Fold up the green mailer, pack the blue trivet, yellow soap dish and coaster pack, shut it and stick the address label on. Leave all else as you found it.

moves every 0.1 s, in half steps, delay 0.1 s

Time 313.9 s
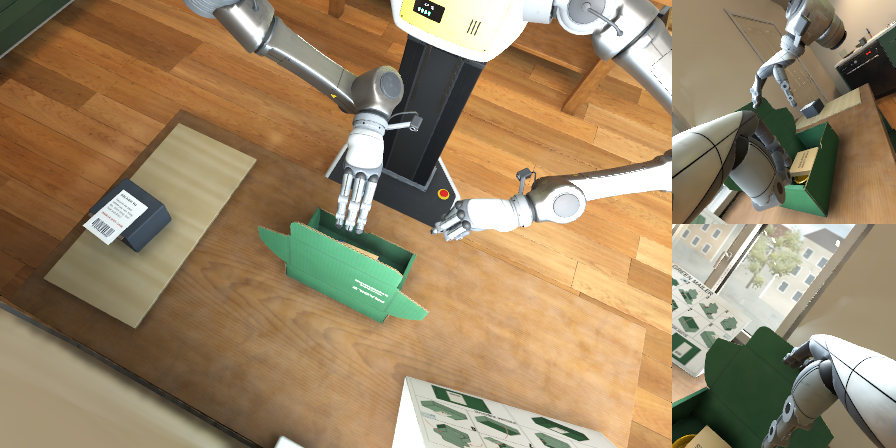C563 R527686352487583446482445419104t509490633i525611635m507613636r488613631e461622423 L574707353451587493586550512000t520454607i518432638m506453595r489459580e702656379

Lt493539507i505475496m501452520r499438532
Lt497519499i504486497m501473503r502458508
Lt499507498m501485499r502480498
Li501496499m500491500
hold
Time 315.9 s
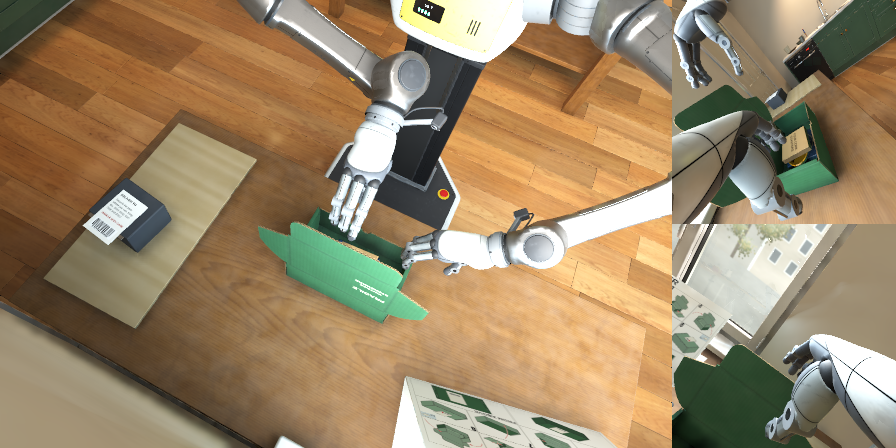C563 R525668341484591462463459417082t511506634i525612635m507596635r488596631e467604421 L567714337478598498595520476076t511495634i525401635m506403635r489401631e665616350

R495478485504506499500t501504500m500496500 L487506478495514485500t500499500i500501500m500501500r500501500
R494482484504504499500t501504500m500495500r500495500 L486506480495516485500t500498500i500503500m500505500r500503500
R492486484502504499500t501504500m500496500e507490498 L486506480497516485500t500501500i500506499m500505500r500505500
R488490483t501504500m500495500r500495500e507492498 L486508480497514487500t501497500i500509500m500505500
R488492481t501504500m500496500r500496500 L488510481495514486500i500504500m500505500r500505500
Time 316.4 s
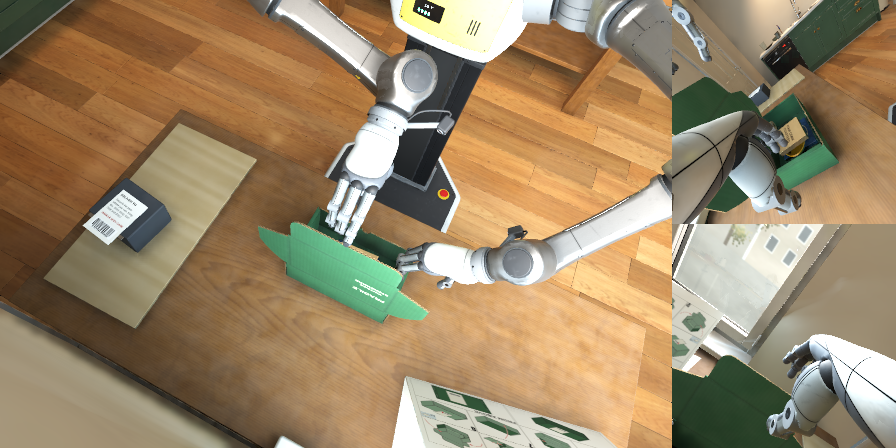C563 R523664337483593467459463417074t512511634i525612635m506590636r489590631e469601421 L565716331490599497593508463067t512490634i525406636m506407635r489406631e650609347

R488494481500500500500t501504500m500495500r500495500 L491516486497512489500t501496500i500504500m500505500r500505500e449506492
R488496481m500496500r500496500 L494524492498508493500t500490499i500505499m500503499e471528491
R488500481t500503500m500495500r500495500 L497534497499504496500t502477496i499514498m500506499e490544491
R492506484t500503500m500496500r500496500 L500538500t500501500i500501500m500501500e498548493
R492514490t501506500m500495500r500495500 L500532502t499507501e499540496
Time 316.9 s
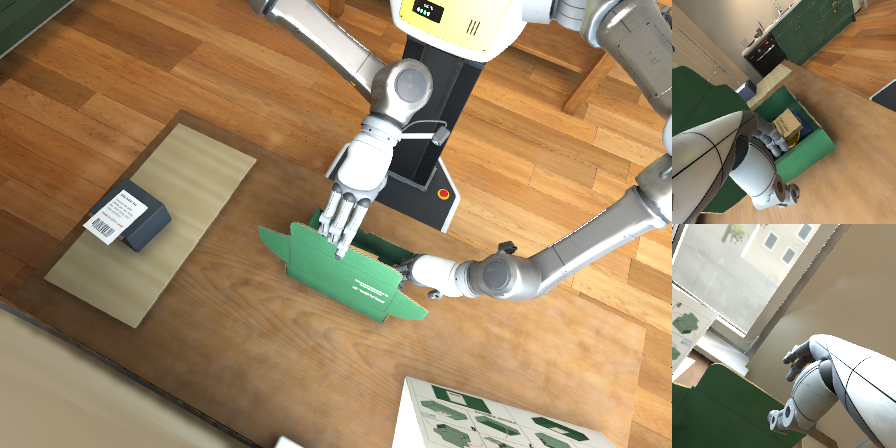C563 R520664330483593467458463417064t513516634i525612635m506582636r489583631e470602420 L563723327498600495589500455039t515473632i524420634m506415634r489413631e641615345

R495522495t500503500m500496500r500496500 Li501492501m500496502e497524497
R497530497t501505500m500495500r500495500 Li501490501
R496536499t500502500 Li501488502m500494503
R496538501t501505500m500495500r500495500 Li502487502
R498536501t501507500 Li502485502m500493504
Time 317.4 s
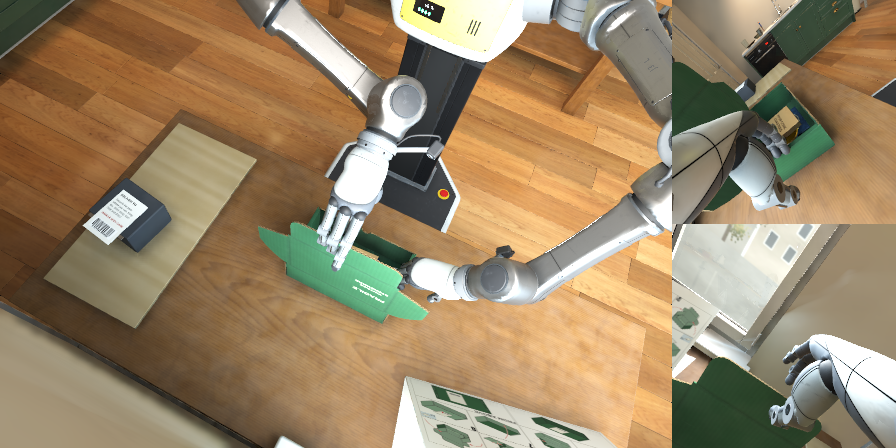C563 R519670329483593467458463417056t514522634i525612635m506576636r489577631e470606418 L563724327496600496589501455048t513484634i524422634m506417633r489413631e642617345

R498528501t500508499i500491502m500497499r500511500 Li502484501m500493503
R498512501t500498500i500497501m500499500r500499500 Li502483501m500492503
Rt500498500i500495500 Li502482500m500492503
Rt500500501i500495499r500495500 Li502481500
Rt500502500i500497499m500496500r500496500 L496516507i502480500m500491504
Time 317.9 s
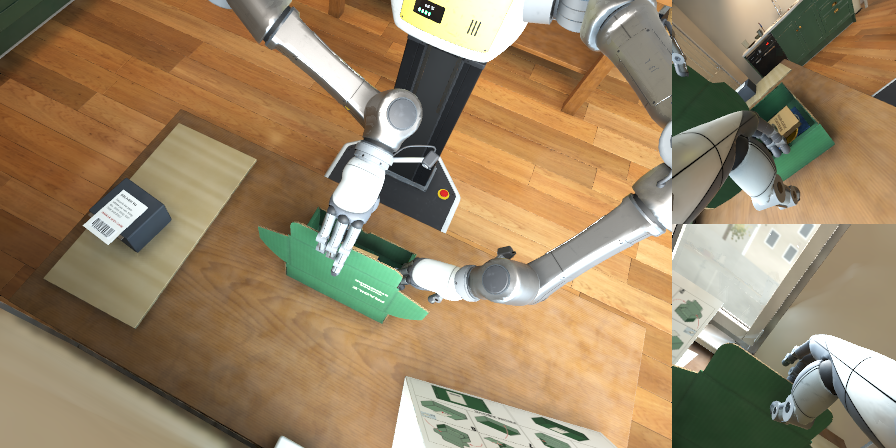C563 R519676329483593467458463417047t514525634i525606636m506573635r489574631e470611418 L564724327496600496589502455050t513484634i524420635m507416634r489413631e643617345

Rt500503500i500497500m500495500r500495500 Li502479500
Rt501503500i500495500m500495500 Li502478500
Rm500495500r500495500 Li502479500m499491504
Rt500503500i500495500m500495500r500495500 Lm499500500
Rt500503500i500495500m500494500r500495500 Li500505501m500505498
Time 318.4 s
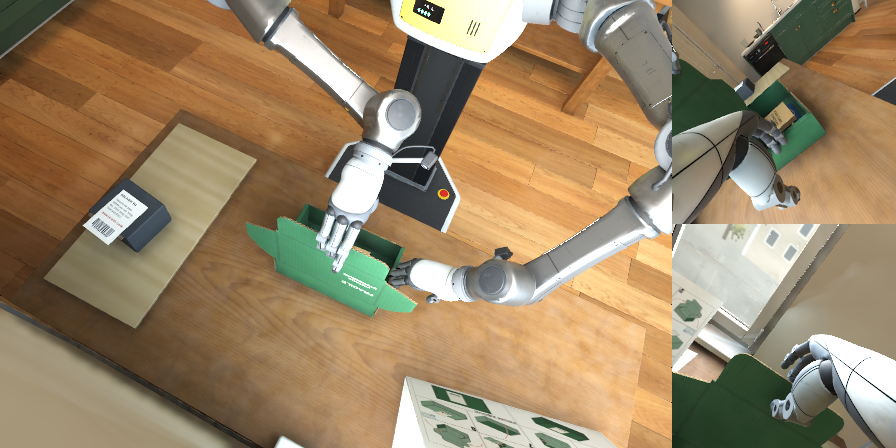C563 R518676328483593467458463417036t515530634i525598635m506566636r489568631e469611418 L563727327497600496589501455065t513484634i526399635m506407639r489413631e642618344

Rt500503500i500495500m500494500r500495500 Li499509500m500507497
Rt500503500i500495500m500494500r500495500 Li499511500
Rt500503500i500495500m500494500r500495500 Li499509500m500502499
Rt501503500i500495500m500495499r500495500 Li499506500
Rt501503500i500495500r500495500
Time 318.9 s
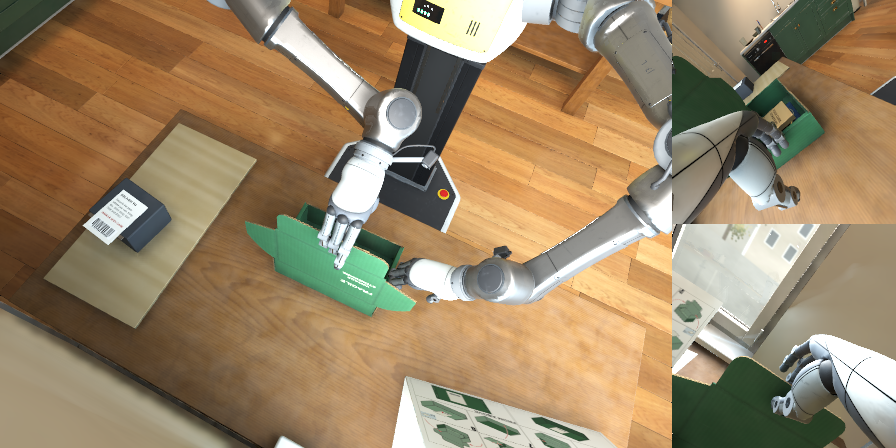C563 R519676328483593467458463417023t516534634i525590635m506557636r489560631e470611418 L563727327498600495589500455056t513485634i525411636m506413635r489413631e642617344

Rt501504500i500495500r500496500
Ri500495500m500499500
Rt500499500i500495500
Ri500495500
Ri500495500
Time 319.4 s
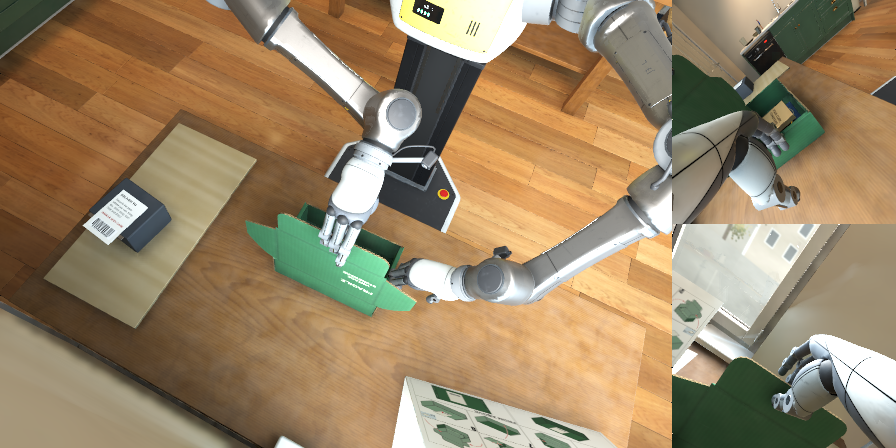C563 R519676329483593467458463417017t516536634i525583635m506555636r489557632e470611418 L563726327498600495589500455055t513484634i525413636m506414635r489413631e642617344

Ri500495500
Ri500495500
Ri500495500m500501500
Ri500495500
Ri500495500
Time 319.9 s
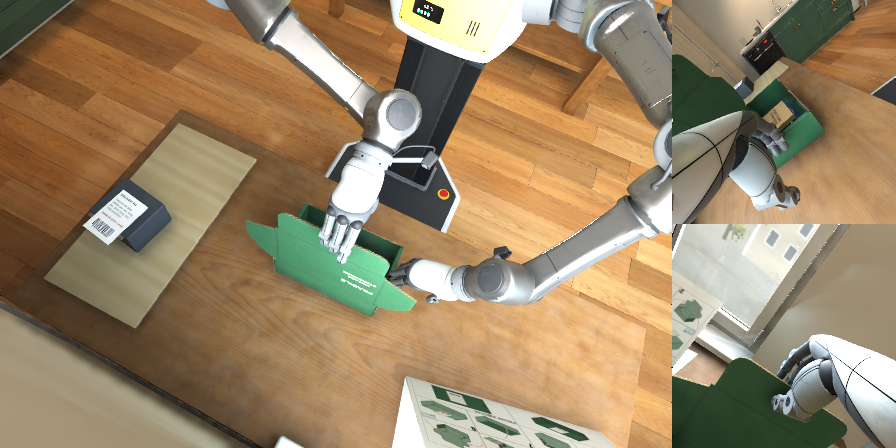C563 R519676328483593467458463417014t516535634i525575635m506555635r489556632e470611418 L563727327498600495589500455055t513484634i525413636m506414635r489413631e642617344

Ri500495500
Ri500495500
Ri500495500
Ri500495500
Ri500495500
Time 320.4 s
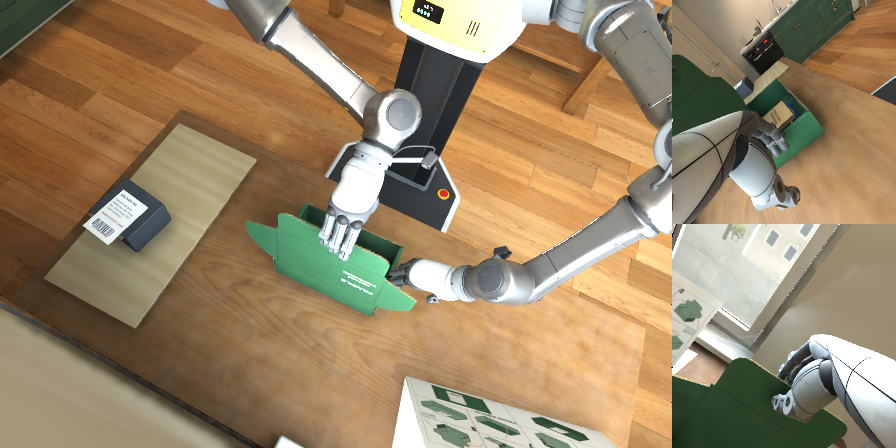C563 R519676328483593467458463417010t516535634i525568636m506556635r489556632e470611418 L563727327498600495589500455055t513484634i525413636m506414635r489413631e642617344

Ri500495500
Ri500494500
Ri500494500
Ri500494500
Rt501508498i500496498m500498499r500498499
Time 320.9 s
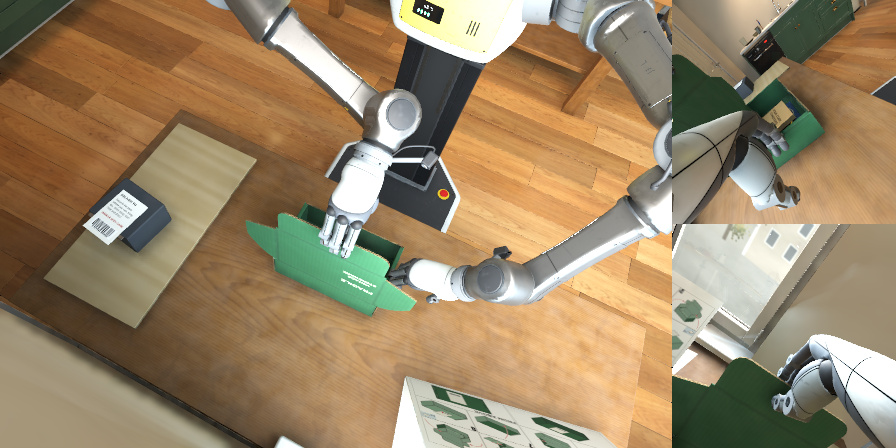C563 R519676328483593467458463417006t516535634i525559636m506556635r489556632e470611418 L563727327498600495589500455055t513484634i525413636m506414635r489413631e642617344

Rt503525491i498488494m500493496r500496498
Rt505539482i496481490m499488494r500494497
Rt505541478i496481489m499487493r500493497
Rt505539479i496481490
Rt505539479m500486493
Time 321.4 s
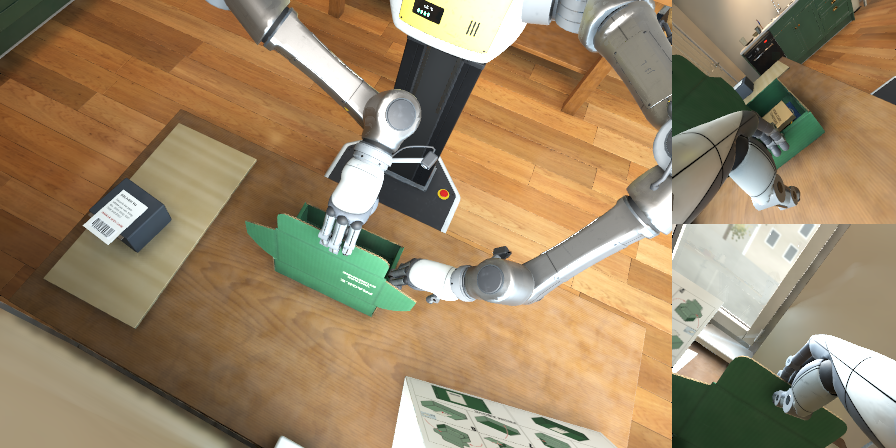C563 R519676328483593467459463417000t517540633i524554634m505554635r488556631e470611418 L563727327498600495589500455055t513484634i525413636m506414635r489413631e642617344

Rt505539479r501492496
Rt504538479i496480489m501486492
Rt504538479
Rt504539479
Rt504539479i496481490
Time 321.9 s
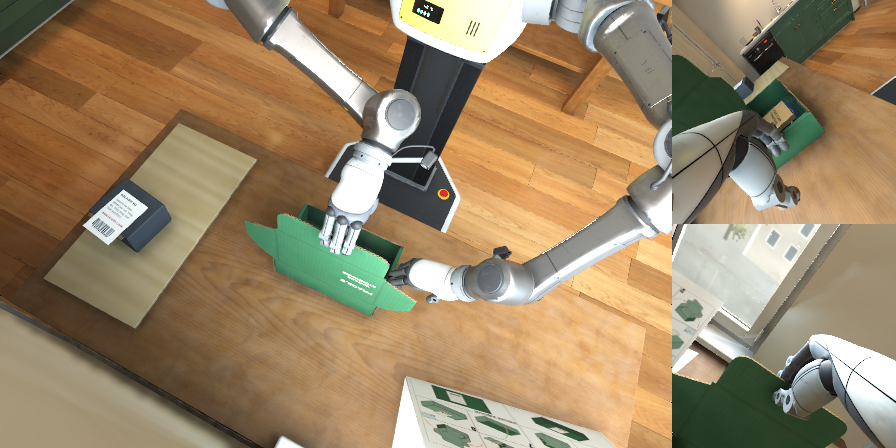C563 R519676328483593467459463417000t517541633i525554634m507554635r489556631e469611418 L563727327498600495589500455055t513484634i525413636m506414635r489413631e642617344

Rt504539479
R503500511491502504500t504539479e505502495
R509506523479502511500t504538479
R513512532470502515500t504538479
R513518530465500516500t504538479
R511522523465500516500t504538480
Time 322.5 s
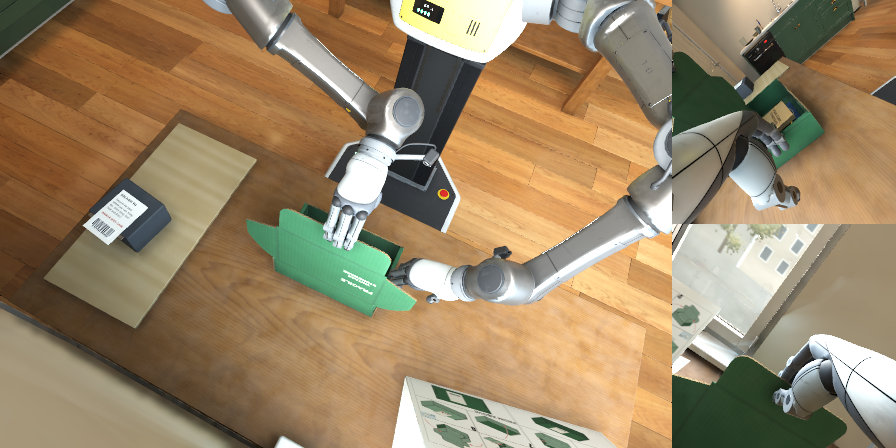C563 R521677332476585453462447424000t517541633i523554634m507554635r489556631e471616416 L563726327498600495589500455055t513484634i525413636m506414635r489413631e642617344

R508526516467502517500t504537480i497480489e522550478
R505532512467502517500t505538479m499487493r500493497e526550477
R504538507467502517500t505538479e528558476
R503542505467502517500t505538479m500486492r500493497e532562479 Le496504499
R500542502470500515500t505537480e528570484
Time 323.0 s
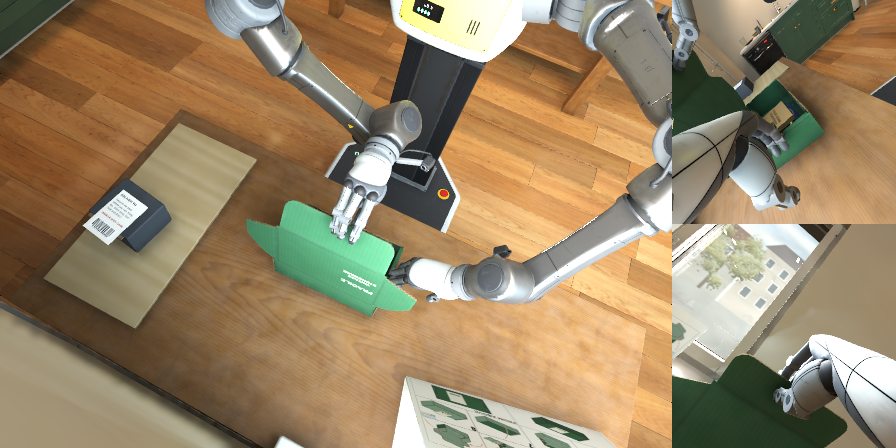C563 R522679335464561429473421445000t517543632i524555634m502555636r489557632e477627411 L563726327498600495589500455055t513484634i525413636m506414635r489413631e641617344

R500538502474500512500t505537480e516568494
R503532505482500508500t505537480e511562498
R503526505488500505500t505537479e508548500
Rt505538478r500496498e504524501
Rt506538478
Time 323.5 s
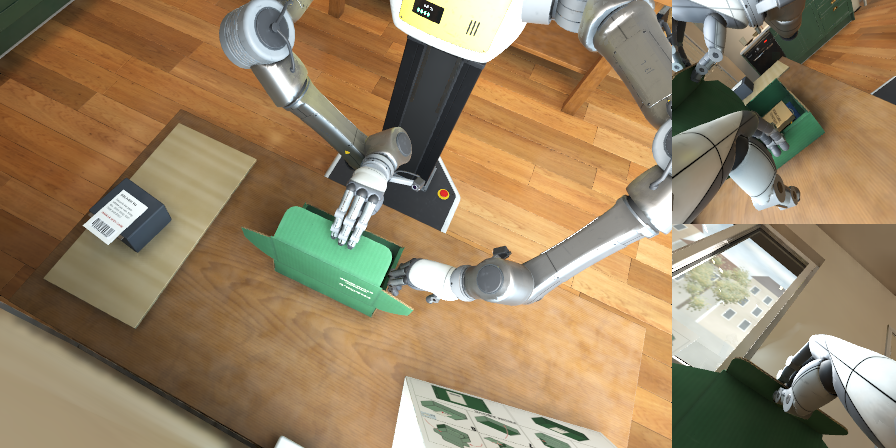C563 R522685336460544420481410461000t517542633i524555634m506555636r489555631e479639410 L563726327498600495589500455055t513484634i525413636m506414635r489413631e642617344

Rt506539478
Rt506539478
Rt506539478i496480490
Rt506539478
Rt506539478 L500496500
Rt507539478
Rt507539477r500497499
Rt507539477
Rt507539477
Rt505530486i497485493m499489494r500497499
R503508505507502496500t502511496i499495498m500496498r500499500
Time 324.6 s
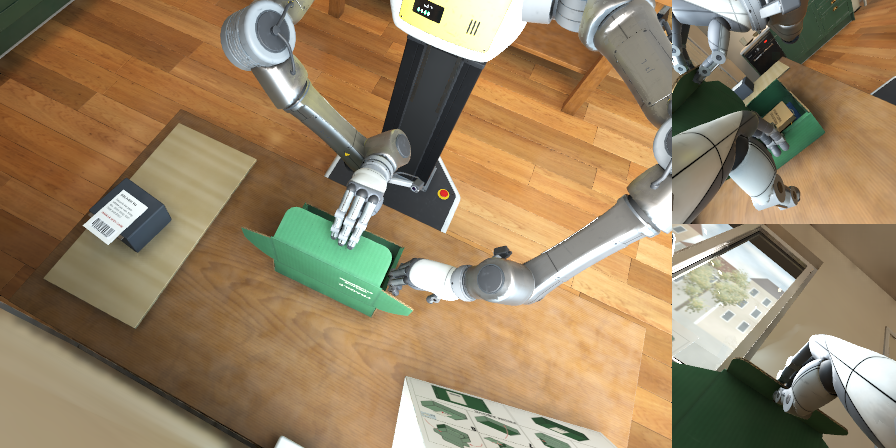C563 R522686336460543419481410461000t517542633i524555634m506555636r489556631e479639410 L563726327498600495589500455055t513484634i525413636m506414635r489413631e642617344

R505510512512502495500t500499500i501500500m501500500r500501500
R507518514512500493500i501501500m501500500
R506528516512500493500i501500500
R507534514512500495500m499499499
R505536512512500495500t500500499i500501499m499500499r500502500e500512502
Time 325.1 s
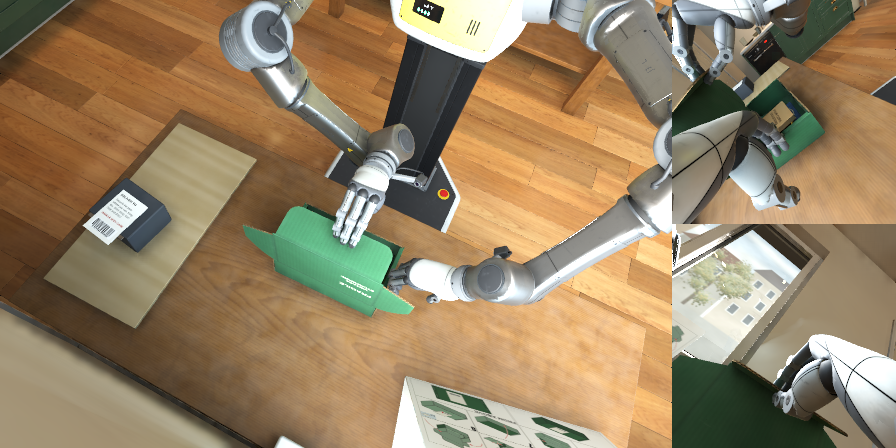C563 R524689339461552424476414454006t516538634i525559635m507560637r489557631e478641411 L563726327498600495589500455055t513484634i525413636m506414635r489413631e642617344

R504538509514500495500t500498499i499504499m499502498r500506500
R502538507514500493500t500502499i499501499m500499497r500507499
R499538504514500493500t500500499i500504499m500499496r500508500
R499534504512500495500t500501499i500503498m500497495r500506500
R498528501510500494500t499496500i500508498m500501496r500507501 L500498502
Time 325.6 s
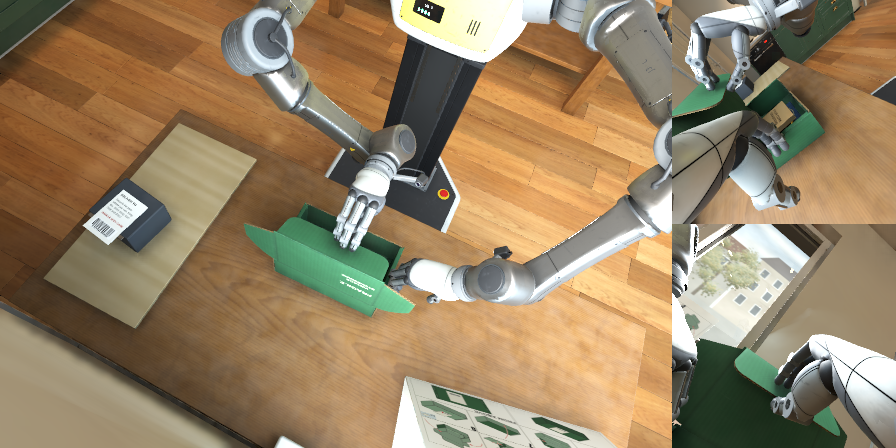C563 R525698340464560429473420446017t516534634i525566635m506568635r489566631e478645412 L563726327498600495589500455055t513484634i525413636m506414635r489413631e642617344

R498524501509500496500t499496501m500503500r500504500
R498516501507500498500t499494501i500506500m500506502r500506500e500500500
Rt499492500i500507500m500508502r500507500
Rt498490500i500509500m500511501r500510500
Rt499493500i500505501m500510501
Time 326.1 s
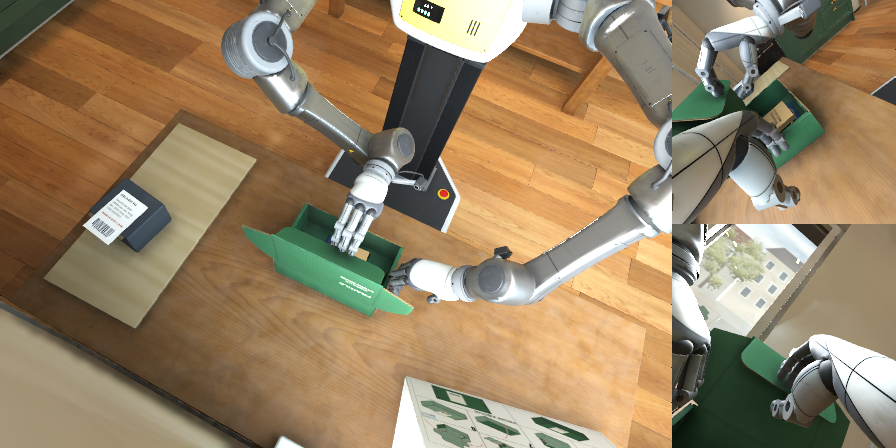C563 R525702340465564431471423443035t514525634i525579634m506575635r489576631e478645412 L563726327498600495589500455055t513484634i525413636m506414635r489413631e642617344

Rt500497500i500500501m500508501
hold
Rt500501500
R499498506 L500492502
R506494520m500500501 L501460502500496500500
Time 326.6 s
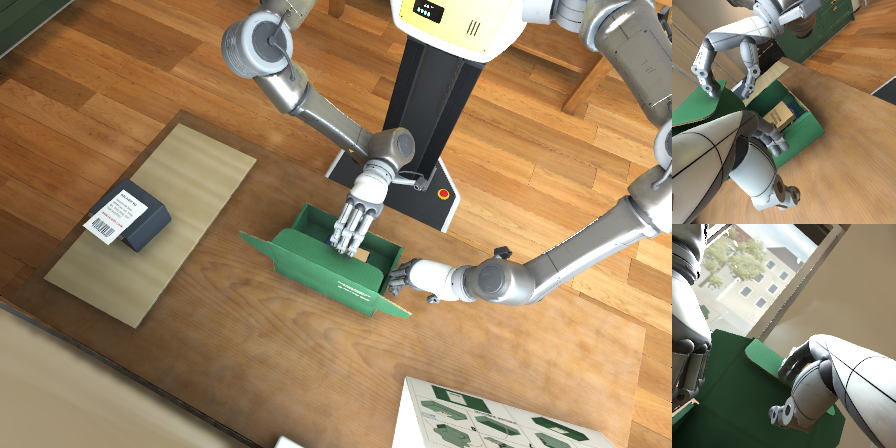C563 R525702340465564432471423443045t514521634i525581635m506584635r489581631e478645412 L563726327498600495589500455055t513484634i525413636m506414635r489413631e642617345

R514490534m500499500 L501428502500492502500t500502500i500498500m500498500r500498500e527462508
R516488543m500498500 L505434503499480504500
R511488540500498500500t500497500i500502501m500499500r500502500 L510462502501468504500
R495490530500496500500e486490507 L510480500502464507500t500503500i500498500m500498500r500498500
R479492520500494500500i500502500e477480511 L508482500502462507500t500502500i500499500r500499500
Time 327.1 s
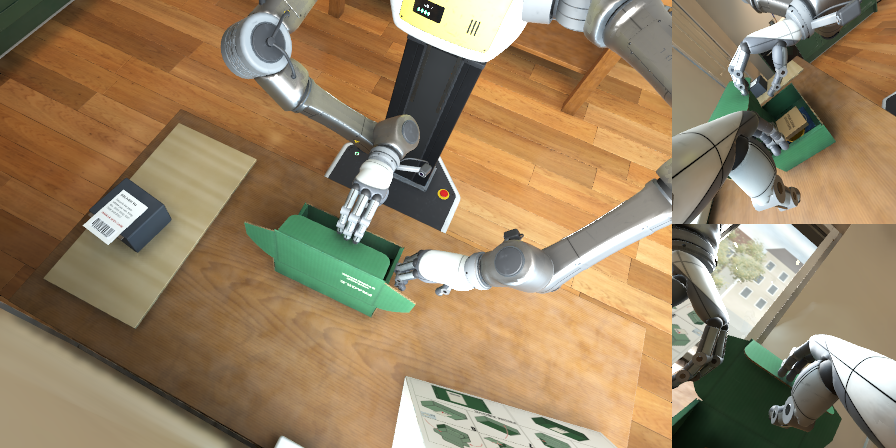C563 R528700348466564431471423442045t514521634i525581635m506584636r489582631e477646413 L564714327496600495595502468058t513486634i525412636m506412635r489411631e650609347

R462494513498492500500t499496500i500504500m500503500r500504500 L508482502502462507500t499504500i500497500m500497500r500497500
R451494509498490500500t500499500i500501499m500500499r500501500e448488535 L507480504501462506500t500501500i500499500m500499500r500499500
R447494506498490500500t499496500i500504500m500504499r500504500e442494544 L509480504501462506500t499504500i500496500m500496500r500496500
R447496506498490500500t500499500i500501500m500501499r500501500e443500548 L509480504501462506500t500502500i500498500m500498500r500498500
R447496506498490501500t499496500i500504500m500505500r500505500e448490545 L510482502500462508500t499505500i500495500m500495500r500495500
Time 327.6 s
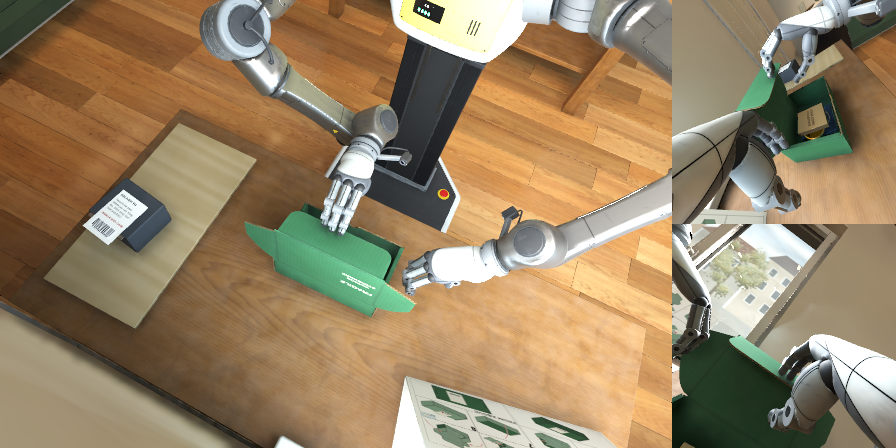C563 R517698351472563428476423441054t513516634i525586635m507587635r489586631e463642422 L567709327492600495599509506066t512490634i525408636m506408635r489407631e664609351

R448496504498490501500t500498500i500501500m500501500r500502500 L510482502500462508500t500502500i500498500m500498500r500499500
R448496504498488500500t499495500i500505500m500504500r500505500 L510482502500462508500t499504500i500496500m500496500r500496500
R448496504498488500500t500498500i500502500m500502500r500502500 L508482502500464508500t500502500i500498500m500498500r500498500
R447496506498490500500t499495500i499506500m499505500r500505500 L506482499500466510500t499504500i500496500m500496500r500495500
R448496504498490500500t500498500i499503500m499503501r500502500e459492552 L503482497497470514500i500498500r500498500
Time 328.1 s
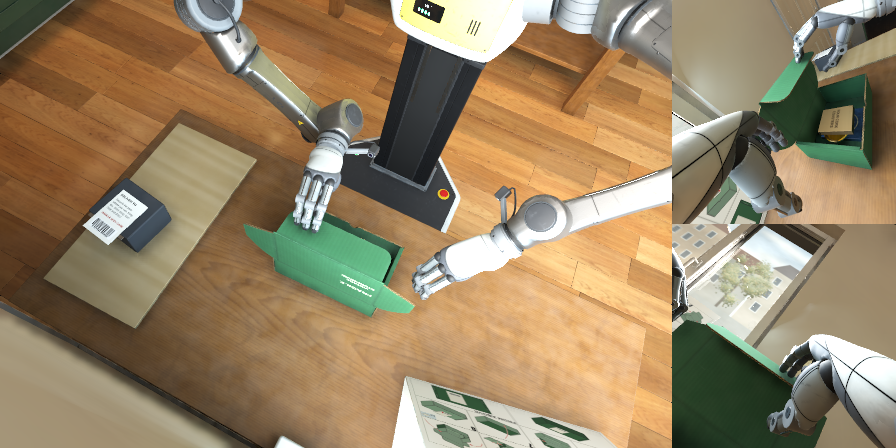C563 R504697351478561424483421441064t512512634i525592636m507593635r489591631e452636433 L569705326487599492590516540075t511495634i525403636m506403635r489403632e674615355

R448496504498490500500t499495499i499506499m499505500r500505500 L504484491492476517500t499505500i500495500m500495500r500495500
R445496505500490500500r500503500 L503486488489480518500t500503500i500497500m500497500r500498500
R448496504498490500500t499494500i500506500m500505500r500506500e468486548 L500486484486482523500t499504500i500495500m500496500r500495500
R448494504498490500500t500498500i500502500m500502500r500502500e469494552 L499486479481488526500m500497500
R448494504498490500500t499496500i500504500m500502500r500504500 L498490475479492528500t499504500i500496500m500495500r500495500
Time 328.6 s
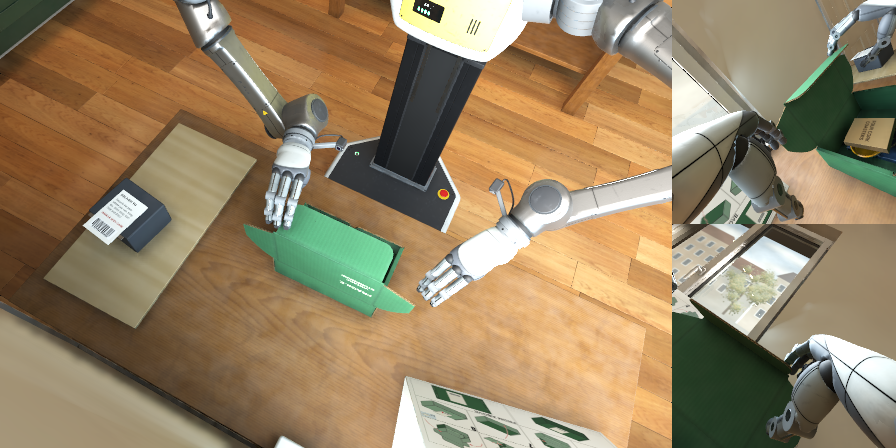C563 R491696352485560422489420441080t511505634i525601635m506600635r489598631e443634447 L569700322473594479576534555087t510501634i525397636m506398635r489397632e683628359

R448494502498488500500i500500501m501500500e477494546 L496490474476494531500m500497500e524584520
R455496499498490500500t499494500i500503500m500503500r500506500 L496492472476496531500t499504500i500496500m500495500r500496500e516588520
R459496492498492500500t500498500i500498500m501500500r500502500 L494492472474496531500m500497500e513594524
R465496481498494500500t499496500i500501500m500503500r500504500 L494494472474496531500t499504499i500496500m500495500r500496500e507596524
R471498475500496500500t499495500i500505500m500506500r500506500e499506504 L495494470476496531500m500497500e501560513
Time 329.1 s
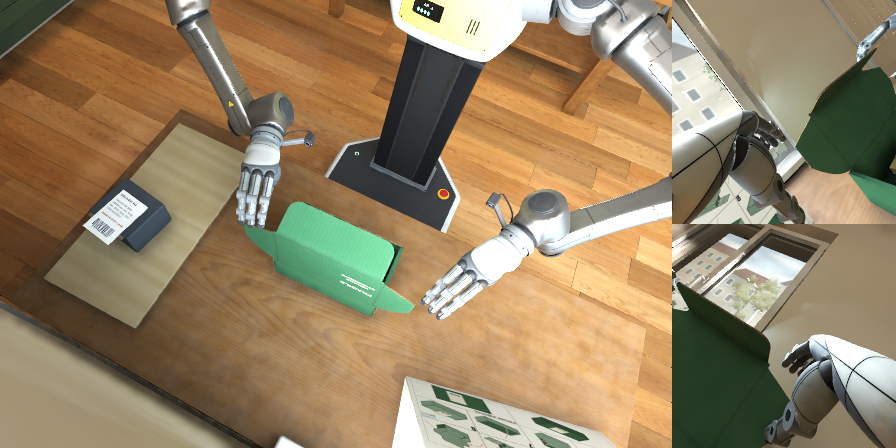C563 R479695350492559420494419441086t510500634i524602635m507602635r489602631e439631455 L567696314451577459560564548098t509506634i525391636m506391635r489391632e688650365

R479500466500498500500t499491500i500509500m500509500r500509500 L487496462479496528500t500504499i500497499m500497500r500496500e484584515
R483502461t499492499i500505500m500508500r500508500 L472498454482498522500m500498500e467588509
R486502455i500504500m500505500 L459508439491498512500e445564489
R488500458 L447504430495498505500e429536471
R492500475 L460502453e448518475
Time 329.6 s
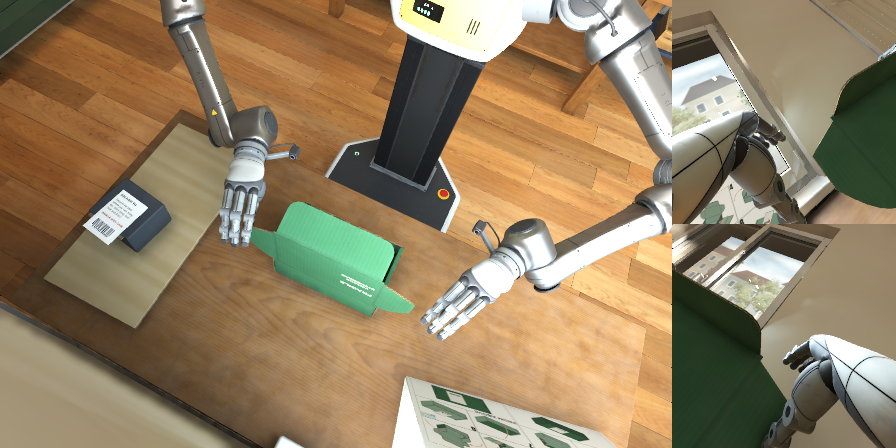C563 R474696340493559420495419441104t509489633i525611635m507612635r489613632e441633451 L560696300439559447545581539104t509510633i525392636m507388636r489387632e679665364

R498498493 L485500486500500500500
hold
Rt500501501
L500498502
hold
